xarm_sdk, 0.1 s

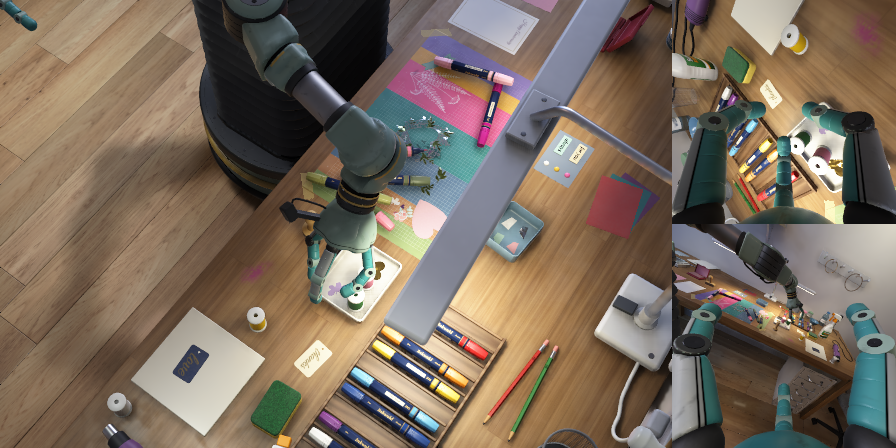R 539 -89 295, -13 99 -7, 99 12 -9, 142, tips 0 -82 147, 71 41 147, -71 41 147. L 621 535 89, 58 7 -81, -30 -91 -29, 48, tips 0 32 147, 28 -16 147, -28 -16 146. Camera 1007 834 1251, -37 -27 -89, -58 81 0
right.set_servo_cartesian([539.2, -89.4, 295.0, -127.7, -83.5, 45.0])
right.set_gripper_position(850)
right.move_thumb(0.0, -81.8, 146.7)
right.move_index(70.7, 40.8, 146.8)
right.move_middle(-70.7, 40.8, 146.7)
left.set_servo_cartesian([620.6, 535.5, 89.0, -160.2, -30.4, -28.8])
left.set_gripper_position(288)
left.move_thumb(0.0, 31.9, 146.8)
left.move_index(27.8, -16.3, 146.9)
left.move_middle(-27.7, -16.0, 146.4)

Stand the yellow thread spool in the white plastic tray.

right.set_servo_cartesian([539.5, -89.4, 294.8, -127.9, -83.5, 45.2])
left.set_servo_cartesian([657.4, 486.8, 89.6, -159.4, -31.2, -34.2])
left.set_gripper_position(286)
left.move_thumb(0.0, 31.6, 146.7)
left.move_index(28.0, -16.2, 146.8)
left.move_middle(-28.0, -15.6, 146.3)
